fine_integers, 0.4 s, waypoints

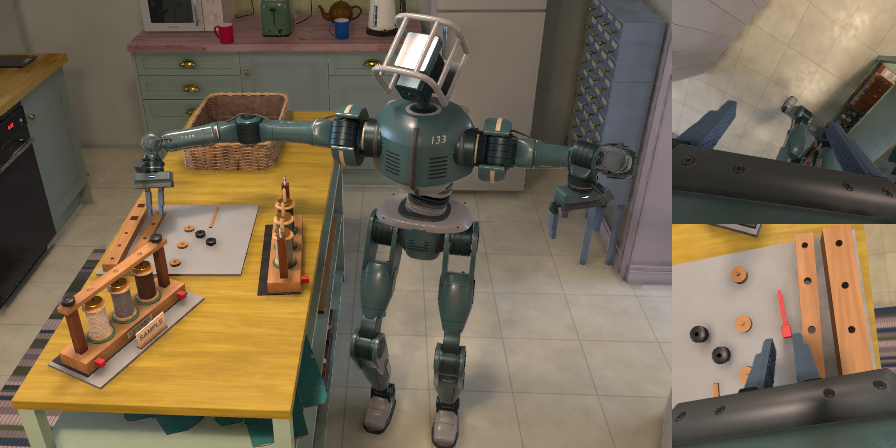R 293 -762 100, 47 17 -87, 34 -94 -1, 22. L 289 441 219, 0 1 -100, 49 -87 -1, 110. Base. Camera 1920 332 1179, -81 -26 -52, -29 96 -3
29273,-76179,10005,-29024,-5039,-7766,2179,28855,44124,21935,-30324,-7846,-89,11000,0,0,0

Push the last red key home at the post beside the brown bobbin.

31222,-75600,2669,-29221,-4856,-7745,2179,28855,44127,21934,-30324,-7843,-89,11000,-5,1,-1
